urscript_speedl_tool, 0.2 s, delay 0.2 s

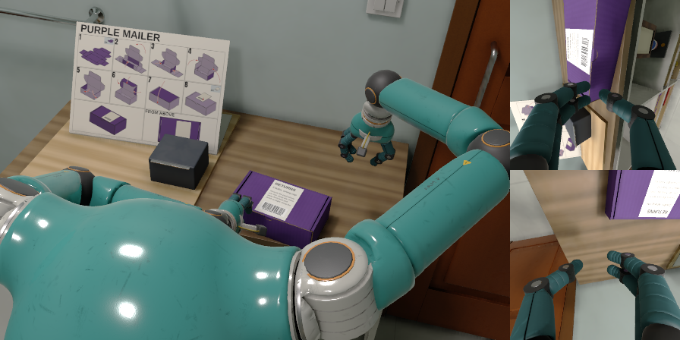R 271 803 1009, 2 95 31, -94 -9 34, 35, tips 0 -26 145, 12 26 147, -12 25 146. L 4 902 912, 25 59 77, -20 81 -56, 11, tips 0 14 145, 12 -15 147, -12 -14 146. Base. Camera 995, 2 64 76, 100 -4 0

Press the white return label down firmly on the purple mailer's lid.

speedl(in_tool([0.000, 0.000, 0.000, 0.00, 0.00, 0.00]), a=5) # right
rq_move(184) # right
set_thumb([0.000, 0.000, 0.000]) # right
set_index([0.000, 0.000, 0.000]) # right
set_middle([0.000, 0.000, 0.000]) # right
speedl(in_tool([0.094, 0.051, 0.084, 0.03, -0.02, 0.00]), a=5) # left
rq_move(236) # left
set_thumb([0.000, -0.001, -0.005]) # left
set_index([0.000, 0.000, 0.000]) # left
set_middle([0.000, 0.000, 0.000]) # left
set_base([0.000, 0.000, 0.00])
